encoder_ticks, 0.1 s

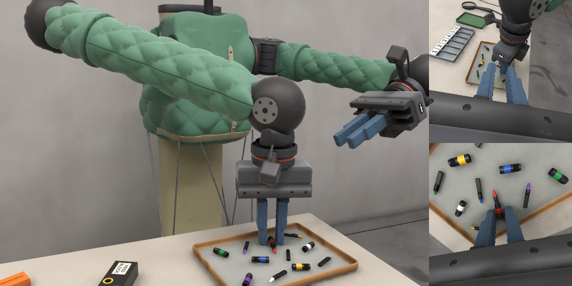R joints 103 36 -117 79 -76 74 60, 933 -270 16, 0 1 -100, -38 -92 -1, 16. L joints 82 22 -78 75 124 -45 124, 948 -141 167, 8 -90 -42, -99 -5 -9, 18. Torso joints 522. Camera 1434 -595 311, -89 40 -23, 41 91 0
3224,2463,722,2943,1189,2887,2733,16,2983,2301,1166,2903,3464,1531,3459,18,522

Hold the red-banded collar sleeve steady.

3232,2465,725,2946,1191,2895,2734,23,2983,2302,1166,2903,3464,1531,3460,18,522
